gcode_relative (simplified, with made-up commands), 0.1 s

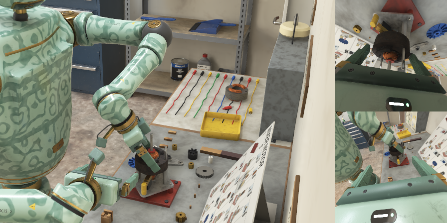R 432 -223 211, -4 95 -30, 100 4 0, 110. L 447 10 122, 45 27 -85, -51 86 0, 110. Base. Camera 818 -995 823, -27 84 -46, 95 32 2

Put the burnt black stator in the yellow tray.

G4 P0
